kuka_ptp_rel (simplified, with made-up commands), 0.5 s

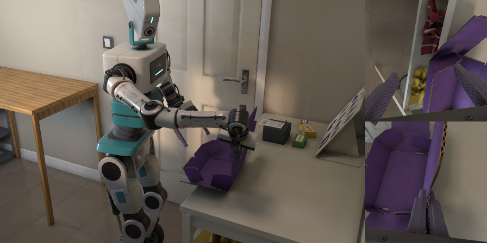R joints 78 42 -62 44 107 -100 -78, 571 -307 1000, -6 60 -80, 99 -8 -14, 3. L joints 20 -2 -68 127 -13 -114 160, 342 -55 922, 58 -16 -80, 81 19 56, 107. Torso joints 395. Base. Camera 758 -1633 1694, -27 88 -39, 96 29 0

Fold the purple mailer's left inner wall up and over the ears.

R: PTP_REL {A1 -0.01, A2 0.02, A3 0.01, A4 -0.05, A5 0.01, A6 -0.01, A7 -0.07}
R: GRIP(0.0)
L: PTP_REL {A1 -8.61, A2 14.80, A3 9.13, A4 8.85, A5 8.45, A6 17.24, A7 -11.55}
